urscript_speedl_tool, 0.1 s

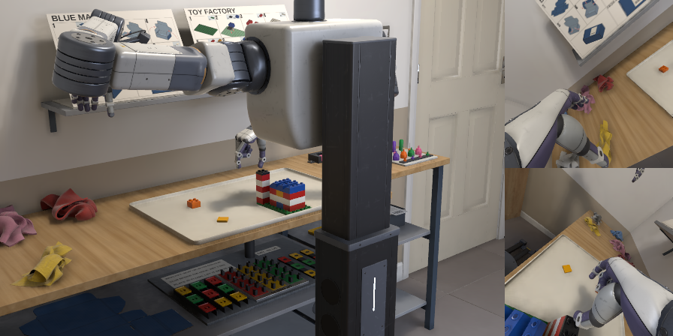R -22 511 1866, -11 99 -8, -80 -13 -58, 45, tips 15 5 123, 15 86 122, 6 44 74, -10 40 66, -22 39 59. L -374 261 1497, 0 100 0, 59 0 -81, 96, tips 15 12 123, 21 -106 124, 4 -106 125, -13 -107 122, -28 -104 102. Base. Camera 658, -1 27 96, 100 3 0

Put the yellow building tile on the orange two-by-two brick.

speedl(in_tool([0.058, 0.155, 0.018, 0.14, -0.07, 0.63]), a=5) # right
rq_move(175) # right
set_thumb([0.006, 0.027, -0.046]) # right
set_index([0.005, -0.029, -0.028]) # right
set_middle([0.000, 0.000, 0.000]) # right
set_ring([0.000, 0.000, 0.000]) # right
set_little([0.000, 0.000, 0.000]) # right
speedl(in_tool([0.000, 0.000, 0.000, 0.00, 0.00, 0.00]), a=5) # left
rq_move(0) # left
set_thumb([0.000, 0.000, 0.000]) # left
set_index([0.000, 0.000, 0.000]) # left
set_middle([0.000, 0.000, 0.000]) # left
set_ring([0.000, 0.000, 0.000]) # left
set_little([0.000, 0.000, 0.000]) # left
set_base([0.000, 0.000, 0.00])
